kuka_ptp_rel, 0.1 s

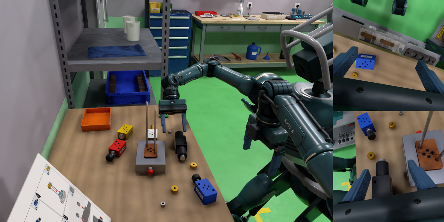R joints 104 76 -103 108 -46 59 -59, 435 -225 112, 13 75 -65, 98 -17 0, 71. L joints 104 32 -68 124 117 -106 98, 289 94 188, 0 0 -100, 0 100 0, 110. Torso joints 253. Base. Camera 734 556 646, -28 -83 -48, -95 30 3

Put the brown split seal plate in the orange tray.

R: PTP_REL {A1 -0.55, A2 -2.28, A3 0.37, A4 -4.88, A5 -0.09, A6 1.40, A7 -0.55}
